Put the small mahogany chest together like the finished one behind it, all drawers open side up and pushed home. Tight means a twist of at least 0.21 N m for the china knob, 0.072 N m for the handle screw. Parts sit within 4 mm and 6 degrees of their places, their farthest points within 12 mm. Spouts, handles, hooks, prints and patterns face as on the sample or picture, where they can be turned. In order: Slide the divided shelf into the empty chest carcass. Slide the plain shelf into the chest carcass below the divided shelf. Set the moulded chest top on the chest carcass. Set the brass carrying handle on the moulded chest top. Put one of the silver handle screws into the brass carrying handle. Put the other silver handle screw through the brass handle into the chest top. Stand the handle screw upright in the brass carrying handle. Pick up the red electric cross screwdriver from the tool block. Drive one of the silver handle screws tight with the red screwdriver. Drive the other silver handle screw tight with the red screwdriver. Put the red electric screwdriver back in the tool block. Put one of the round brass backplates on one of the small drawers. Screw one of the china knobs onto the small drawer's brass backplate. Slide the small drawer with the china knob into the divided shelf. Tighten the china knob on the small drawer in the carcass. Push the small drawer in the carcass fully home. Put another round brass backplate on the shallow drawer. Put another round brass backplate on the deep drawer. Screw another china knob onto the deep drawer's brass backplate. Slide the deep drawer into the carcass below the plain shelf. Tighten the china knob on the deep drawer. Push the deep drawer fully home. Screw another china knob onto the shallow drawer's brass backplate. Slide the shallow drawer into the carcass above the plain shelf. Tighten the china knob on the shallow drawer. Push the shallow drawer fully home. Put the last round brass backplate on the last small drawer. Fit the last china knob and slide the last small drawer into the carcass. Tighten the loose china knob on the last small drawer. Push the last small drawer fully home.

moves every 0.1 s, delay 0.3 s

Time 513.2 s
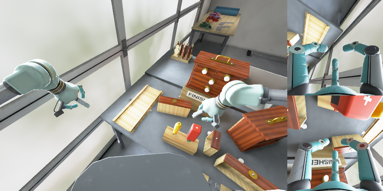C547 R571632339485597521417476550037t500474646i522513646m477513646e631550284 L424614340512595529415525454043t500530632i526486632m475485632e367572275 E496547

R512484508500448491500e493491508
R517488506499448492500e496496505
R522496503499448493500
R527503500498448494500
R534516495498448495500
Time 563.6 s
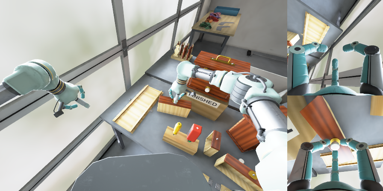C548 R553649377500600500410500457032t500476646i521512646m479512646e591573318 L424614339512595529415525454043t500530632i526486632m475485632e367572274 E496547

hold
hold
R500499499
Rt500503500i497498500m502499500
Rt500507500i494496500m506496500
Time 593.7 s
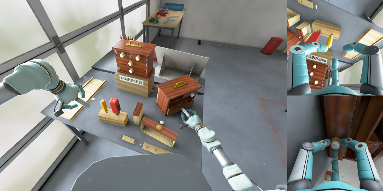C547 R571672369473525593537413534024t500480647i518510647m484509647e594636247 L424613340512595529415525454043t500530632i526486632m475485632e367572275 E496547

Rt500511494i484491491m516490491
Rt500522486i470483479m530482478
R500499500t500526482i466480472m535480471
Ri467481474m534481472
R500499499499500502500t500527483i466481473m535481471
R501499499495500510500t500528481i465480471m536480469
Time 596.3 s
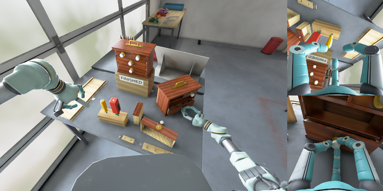C547 R572672369439519577578532553017t500484645i519502645m492511644e601629261 L424613340512595529415525454043t500530632i526486632m475485632e367572275 E496547

R500499499501500497500t501516491i472495484m518482486
R499498499504500490500t500499500i501499500m501500500
R499498499507500484500t500498500i502500500m500500499
R499497499509500480500t500498500i503501500m499500500
R499498498510500479500t500497500i503502500m498501499
R499497498511500478500t500494500i504505500m493502500
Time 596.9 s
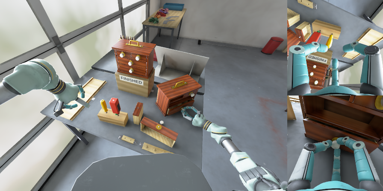C547 R572672369441522578581523554021t500482646i521503646m490513645e602629259 L424613340512595529415525454043t500530632i526486632m475485632e367572275 E496547

R499498498511499477500i501507501m490501501
R499498498513500474500i500507501m491500501
R499499499514500471500t500498501i499505501m495499501
R499499498515500470500
R498499502512500474500i500502500
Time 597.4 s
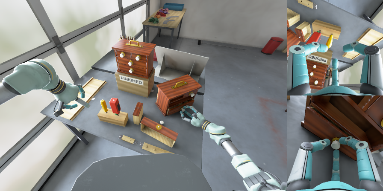C547 R572672369450528582582483555034t500475646i523510646m479514646e603630255 L424613340512595529415525454043t500530632i526486632m475485632e367572275 E496547

R495498507i500501500
R493499512503500493500m499500500
R493498515e489503516
R493499514e488503515
R494499511e490502513
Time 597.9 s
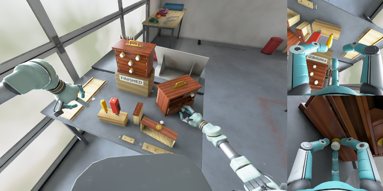C547 R570672371458529586573454551035t500474647i522512646m478513646e602630254 L424613340512595529415525454043t500530632i526486632m475485632e367572275 E496547

R496499507e494500510
Ri501501501e497500507
hold
R499499501
hold
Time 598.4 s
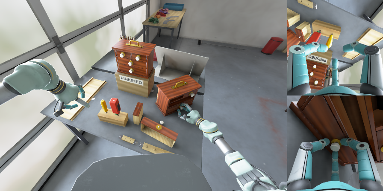C547 R569673375458529586573454551035t500474647i522512646m477513646e599631258 L424613340512595529415525454043t500530632i526486632m475485632e367572275 E496547

hold
R505499489t500498499i504503501m498501500
R511498476i505503501
R517496460500499497500t500498500i504502501
R519492453501498493500i501500500
R516489455501496487500i499499499
R510486463501494484500
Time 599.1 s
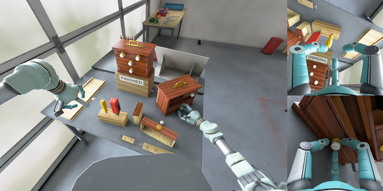C547 R570673371458530586573454551040t500472646i525515647m476514646e602631252 L424614340512595529415525454043t500530632i526486632m475485632e367572275 E496547

R504485471501493481500i499500500
R501485474501492481500
R499485476501491479500e550430532
R498486478501490477500e536437533
R496487480500488474500e524448530
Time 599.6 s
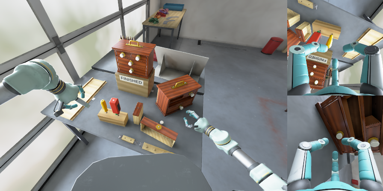C547 R575669356459537583558440555041t500472647i524514646m475514646e623613248 L424613340512595529415525454043t500530632i526486632m475485632e367572276 E496547

R493488482500486471500e516457528
R488488486500483468500e510464527
R483488489499480466500
R480488493499477465500
R478489496498475464500
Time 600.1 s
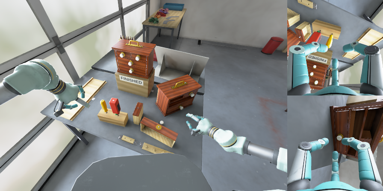C547 R573663347462550578524424561041t500472647i524514647m475514646e634591259 L424613340512595529415525454043t500530632i526486632m475485632e367572275 E496547

R475490499498472464500
R473490501497469464500
R471490503496466464500
R470490505496465465500
R469491507495463467500e467470560
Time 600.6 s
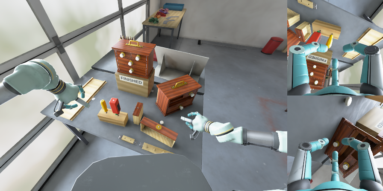C547 R564659345469571563458430558041t500472647i524514647m475514646e632580275 L424613340512595529415525454043t500530632i526486632m475485632e367572275 E496547

R469492507494462469500e460467561
R469494508493460471500e453464561
R470495509493460473500e450468555
R470497509492458475500e448473549
R470499508491458477500e449486541
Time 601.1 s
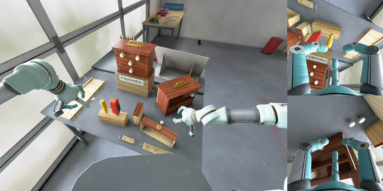C547 R552657347477586545412462529041t500472647i524514647m475514646e619568299 L424613340512595529415525454043t500530632i526486632m475485632e367572275 E496547

R469503507489457479500e447492537
R470508506488456482500
R471516504487455484500
R474524502487456487500
R480530499488462490500
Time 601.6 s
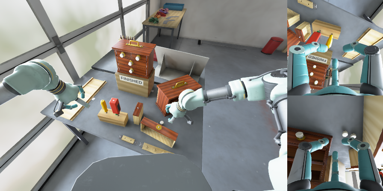C547 R539658351490598520406497467041t500472647i524514647m475514646e599561316 L424613339512595529415525454043t500530632i526486632m475485632e367572275 E496547

R486531497490470493500
R493523496493481496500
hold
hold
hold
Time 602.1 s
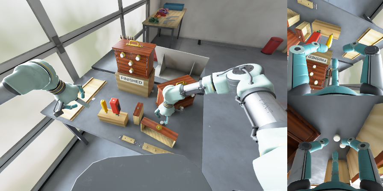C548 R532669351499600501432500426041t500472647i524514647m475514646e581568323 L424614339512595529415525454043t500530632i526486632m475485632e368572274 E496547

hold
hold
R501509499t500502500i498499500m501499500
R501519499t500506498i492495497m507496498
R501525499t500502499i497498499m502499499
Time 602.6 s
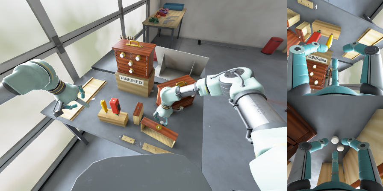C547 R531671350500600499436499423041t500472647i524514647m475514646e580569323 L424613339512595529415525454043t500530632i526486632m475485632e367572275 E496547

R501523499t500499500i501500500m500500501
R501514499t500498501
hold
hold
hold
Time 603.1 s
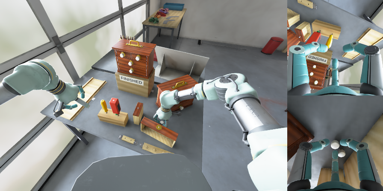C548 R531679350500600499436499423036t500474646i522513646m477513647e578575322 L424613339512595529415525454043t500530632i526486632m475485632e367572274 E496547

Rt500504501i497499501m504497500
Rt500512500i491495500m511494499
R500499498i490494500m510494500
Rt500508496i489494495m511494495
Rt500517491i478487486m522487486
Rt500526484i468482475m532482474
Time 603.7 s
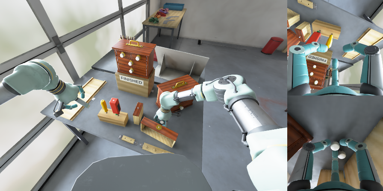C547 R531680350500600499436499423021t500482647i517510647m484509647e578576322 L424613339512595529415525454043t500530632i526486632m475485632e367572275 E496547

Rt500527483i467482474m533482473
Rt500527482i466481472m534481472
Ri466480471m534481471
hold
hold
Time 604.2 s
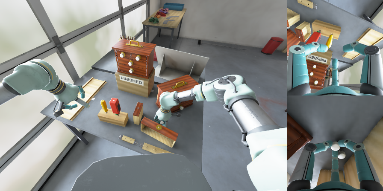C548 R531680350500600499436499423017t500484645i515509646m486508646e578576322 L424613339512595529415525454043t500530632i526486632m475485632e367572275 E496547

R501490499
R501480498500499500500
R502466495500498500500
R503457490500496500500e512466502
R504446483500492500500
R505438476500489500500
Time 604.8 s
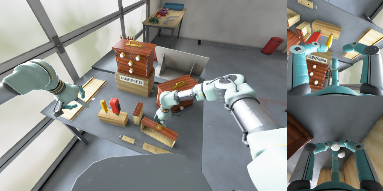C548 R531676350500600499436499423017t500485645i515509646m486508646e580572322 L424613339512595529415525454043t500530632i526486632m475485632e367572274 E496547

R505432470500485500500
R505430466500481500500
R504431463500476500500
R504433461499470500500
R503437459499462500500
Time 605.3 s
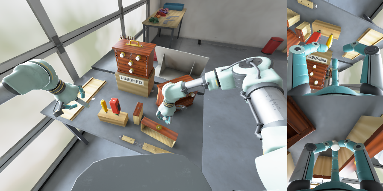C548 R532650341500600500450500413017t500485645i515509646m486508646e589552321 L424613339513595529415525454043t500530632i526486632m475485632e367572275 E496547

R501444458499455499500
R499456460500450499500
R497470465500448499500
R495485471500446500500
R493497477499446500500e496507504
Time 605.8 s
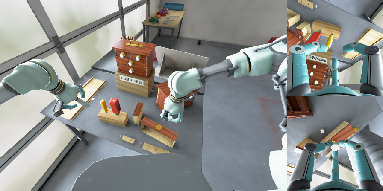C547 R533626326500600500496500400017t500485645i515509646m486508646e596535315 L424613339512595529415525454043t500530632i526486632m475485632e367572275 E496547

R492508484499446500500
R490516490500446500500t500526484i466479470
R488525498500446500500
R486532505500447500500
R484537517500449500500
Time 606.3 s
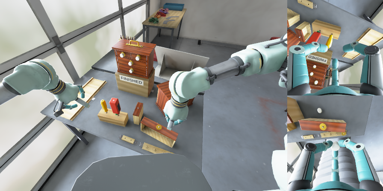C547 R530624315500600500573500431017t500485645i515509646m486508646e595538316 L424614340512595529415525454043t500530632i526486632m475485632e367572275 E496547

R483539526500452500500
R485533531500461500500
R488525528501472500500
R493514519501485500500
hold
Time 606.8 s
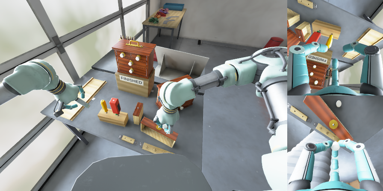C547 R524637321501600500600499491017t500485645i515509646m486508646e589554321 L424614340512595529415525454043t500530632i526486632m475485632e367572275 E496547

hold
hold
hold
Rt500525484m535481470
hold
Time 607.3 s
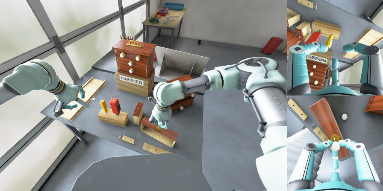C547 R521642328501600500600499509017t500485645i515509646m486508646e586558322 L424613339512595529415525454043t500530632i526486632m475485632e368572275 E496547

hold
R501506499500499500500
R500512499
R500515499
R500512499
R500509499
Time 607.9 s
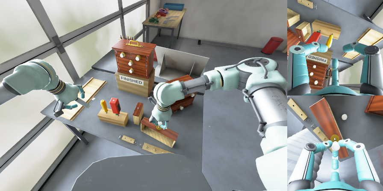C547 R521645328501600500599499510017t500484645i515509646m486508645e586560322 L424614339512595529415525454043t500530632i526486632m475485632e367572275 E496547

R500507499
hold
R501502499
hold
hold
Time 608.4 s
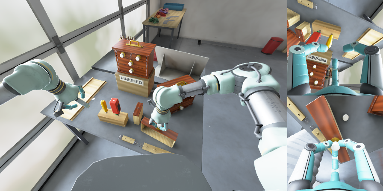C547 R521648328501600500599499510017t500484645i515509645m486508645e586563322 L424614339512595529415525454043t500530632i526486632m475485632e367572275 E496547

R501501499500520500500
R501501499500539500500
R501501499501555500500
R502501499501556500500
R502501499501542500500
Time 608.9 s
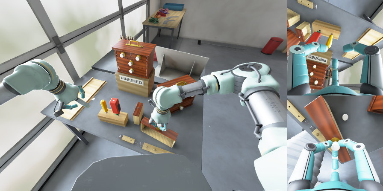C547 R521648328501600501600499493017t500484645i515508645m486508645e585562322 L424614340512595529415525454043t500530632i526486632m475485632e368572275 E496547

hold
hold
hold
hold
R502501499500521500500
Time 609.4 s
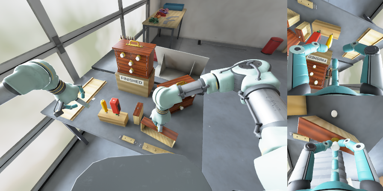C547 R521648328501600501583499444017t500484645i516508645m486508645e585561323 L424614340513595529415525454043t500530632i526486632m475485632e368572275 E496547

R502501500500542500500
R502501500500560500500
R502501500501565500500
R502501499501566500500
R502501499501566500500
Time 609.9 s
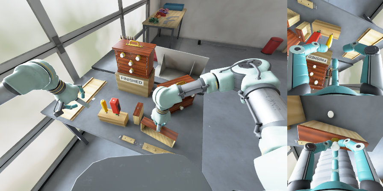C547 R521648328502600500558499418017t500484645i516508645m486508645e584559323 L424614340512595529415525454043t500530632i526486632m475485632e368572275 E496547

R502501499501566501500
R502501499501567500500
R502501499501567500500
R502501499501567500500
R502501499501566500500
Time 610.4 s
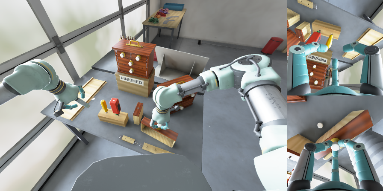C547 R521648328501600500468501405017t500484645i516508645m486508645e583556323 L424614340512595529415525454043t500530632i526486632m475485632e368572275 E496547

R502501498501566500500
R502501498501566500500
R502501498501566500500t500526485i465481470m534481472
R502501498501566500500
R502501498501566500500
